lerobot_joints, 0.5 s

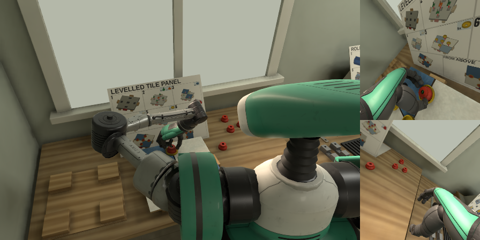R joints 133 87 -122 132 -111 63 -136, 441 -275 156, 0 1 -100, 99 10 0, 64, tips 15 7 124, 24 86 126, 7 87 125, -10 41 66, -22 39 59. L joints 105 49 -107 112 65 -105 137, 475 251 87, 2 0 -100, -25 -97 0, 36, tips 15 -21 124, 24 -72 125, 6 -72 125, -10 -40 66, -21 -39 60. Torso joints 250. Base. Camera -300 258 798, 80 -5 -60, -6 -100 0
{"right_j1.pos": 132.5, "right_j2.pos": 87.4, "right_j3.pos": -121.8, "right_j4.pos": 132.4, "right_j5.pos": -110.9, "right_j6.pos": 63.5, "right_j7.pos": -135.6, "right_grip.pos": 67, "right_thumb_x.pos": 15.3, "right_thumb_y.pos": 7.4, "right_thumb_z.pos": 124.4, "right_index_x.pos": 24.2, "right_index_y.pos": 86.2, "right_index_z.pos": 125.5, "right_middle_x.pos": 6.6, "right_middle_y.pos": 86.5, "right_middle_z.pos": 125.4, "right_ring_x.pos": -10.1, "right_ring_y.pos": 40.7, "right_ring_z.pos": 65.8, "right_little_x.pos": -21.7, "right_little_y.pos": 39.1, "right_little_z.pos": 59.3, "left_j1.pos": 104.7, "left_j2.pos": 49.3, "left_j3.pos": -106.9, "left_j4.pos": 112.3, "left_j5.pos": 65.1, "left_j6.pos": -105.2, "left_j7.pos": 137.3, "left_grip.pos": 38, "left_thumb_x.pos": 14.8, "left_thumb_y.pos": -21.1, "left_thumb_z.pos": 124.3, "left_index_x.pos": 23.8, "left_index_y.pos": -72.3, "left_index_z.pos": 125.3, "left_middle_x.pos": 6.4, "left_middle_y.pos": -72.1, "left_middle_z.pos": 125.3, "left_ring_x.pos": -9.8, "left_ring_y.pos": -40.0, "left_ring_z.pos": 65.8, "left_little_x.pos": -21.0, "left_little_y.pos": -39.3, "left_little_z.pos": 59.6, "t1.pos": 250.0, "forward.pos": 0.0, "left.pos": 0.0, "turn_left.pos": 0.0}

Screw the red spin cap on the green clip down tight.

{"right_j1.pos": 132.5, "right_j2.pos": 87.4, "right_j3.pos": -121.8, "right_j4.pos": 132.4, "right_j5.pos": -110.9, "right_j6.pos": 63.4, "right_j7.pos": -135.5, "right_grip.pos": 67, "right_thumb_x.pos": 15.5, "right_thumb_y.pos": 7.6, "right_thumb_z.pos": 124.4, "right_index_x.pos": 24.2, "right_index_y.pos": 86.4, "right_index_z.pos": 125.5, "right_middle_x.pos": 6.6, "right_middle_y.pos": 86.8, "right_middle_z.pos": 125.4, "right_ring_x.pos": -10.1, "right_ring_y.pos": 40.6, "right_ring_z.pos": 65.3, "right_little_x.pos": -21.5, "right_little_y.pos": 39.2, "right_little_z.pos": 59.3, "left_j1.pos": 104.3, "left_j2.pos": 50.1, "left_j3.pos": -107.5, "left_j4.pos": 113.2, "left_j5.pos": 63.4, "left_j6.pos": -103.7, "left_j7.pos": 135.5, "left_grip.pos": 22, "left_thumb_x.pos": 14.8, "left_thumb_y.pos": -26.2, "left_thumb_z.pos": 124.4, "left_index_x.pos": 23.8, "left_index_y.pos": -63.1, "left_index_z.pos": 125.3, "left_middle_x.pos": 6.4, "left_middle_y.pos": -62.9, "left_middle_z.pos": 125.3, "left_ring_x.pos": -9.8, "left_ring_y.pos": -40.0, "left_ring_z.pos": 65.6, "left_little_x.pos": -21.6, "left_little_y.pos": -39.5, "left_little_z.pos": 59.0, "t1.pos": 250.0, "forward.pos": 0.0, "left.pos": 0.1, "turn_left.pos": 0.0}
